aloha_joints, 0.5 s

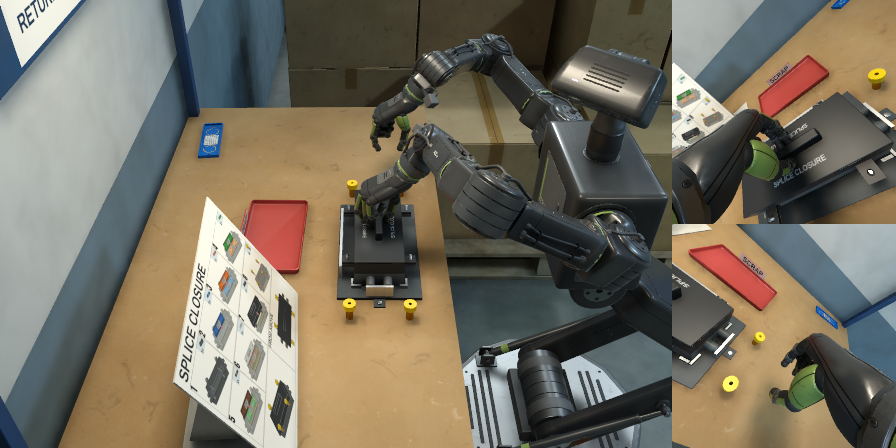R joints 114 69 -90 125 80 -83 56, 429 -264 108, 0 0 -100, 100 1 0, 23, tips 15 20 124, 15 73 126, 6 43 74, -10 40 66, -22 39 59. L joints 126 17 -108 108 83 -73 93, 459 -3 92, 0 0 -100, -100 0 0, 17, tips 15 -31 125, 24 -63 126, 6 -63 125, -10 -40 66, -22 -39 60. Torso joints 239. Base. Camera 490 1133 996, 4 -78 -63, -100 -3 -2
[2.197, 0.293, -1.887, 1.887, 1.447, -1.274, 1.616, 0.18, 0.015, -0.031, 0.125, 0.024, -0.063, 0.126, 0.006, -0.063, 0.125, -0.010, -0.040, 0.066, -0.022, -0.039, 0.060, 1.986, 1.212, -1.564, 2.184, 1.389, -1.446, 0.979, 0.24, 0.015, 0.020, 0.124, 0.015, 0.073, 0.126, 0.006, 0.043, 0.074, -0.010, 0.040, 0.066, -0.022, 0.039, 0.059, 0.239, 0.000, 0.000, 0.000]

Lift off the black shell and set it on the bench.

[2.197, 0.293, -1.886, 1.887, 1.447, -1.274, 1.617, 0.00, 0.016, -0.042, 0.122, 0.023, -0.056, 0.124, 0.006, -0.056, 0.124, -0.010, -0.040, 0.064, -0.021, -0.039, 0.058, 1.986, 1.212, -1.564, 2.185, 1.389, -1.446, 0.979, 0.24, 0.015, 0.020, 0.124, 0.015, 0.073, 0.126, 0.006, 0.044, 0.074, -0.010, 0.040, 0.065, -0.021, 0.039, 0.059, 0.239, 0.000, 0.000, 0.000]
